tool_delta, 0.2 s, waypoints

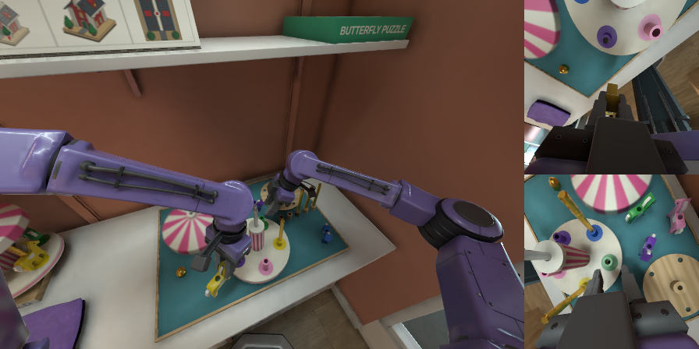R 25 498 377, -42 91 -3, -8 0 100, 35. L -91 460 167, -17 96 -22, 81 1 -58, 21. Base. Camera 1426, 0 67 74, 100 0 0

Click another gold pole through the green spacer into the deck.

R478517445500487500500 L528519444494500484490 B500500500
